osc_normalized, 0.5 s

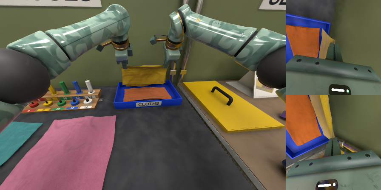R 789 -180 148, 50 -1 -87, 87 -1 50, 2. L 793 37 151, 50 0 -87, 87 0 50, 2. Base. Head -6 36. Camera 292 -9 317, 81 -8 -58, -10 -100 0

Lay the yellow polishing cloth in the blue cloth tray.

[-0.030, -0.001, -0.079, 0.000, 0.000, 0.000, 1.00, -0.031, -0.002, -0.079, 0.000, 0.000, 0.000, 1.00, 0.000, 0.000, 0.000, 0.000, 0.000]
